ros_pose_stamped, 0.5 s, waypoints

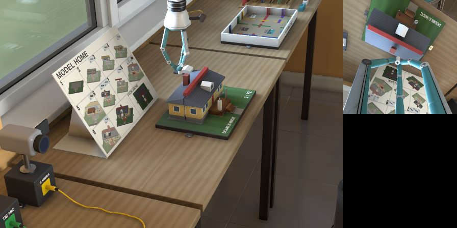R 429 -471 966, 1 -1 -100, 76 65 0, 3, tips 0 -18 199, 2 3 199, -2 0 199. Base. Camera 1108 1123 1750, -33 -81 -48, -92 40 -4
pose: {position: {x: 0.4295, y: -0.4708, z: 0.9656}, orientation: {x: 0.419, y: 0.908, z: -0.004, w: 0.008}}
gripper: {position: 0.0034}
thumb: {thumb_x: 0.0000, thumb_y: -0.0185, thumb_z: 0.1988}
index: {index_x: 0.0018, index_y: 0.0029, index_z: 0.1987}
middle: {middle_x: -0.0024, middle_y: 0.0005, middle_z: 0.1990}
base: {forward: 0.0000, left: 0.0000, turn_left: 0.000}

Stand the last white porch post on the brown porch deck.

pose: {position: {x: 0.3023, y: -0.4193, z: 0.9590}, orientation: {x: 0.115, y: 0.993, z: -0.001, w: -0.002}}
gripper: {position: 0.0090}
thumb: {thumb_x: 0.0000, thumb_y: -0.0104, thumb_z: 0.1968}
index: {index_x: -0.0086, index_y: -0.0050, index_z: 0.1944}
middle: {middle_x: 0.0095, middle_y: -0.0049, middle_z: 0.1939}
base: {forward: -0.0001, left: 0.0000, turn_left: 0.000}
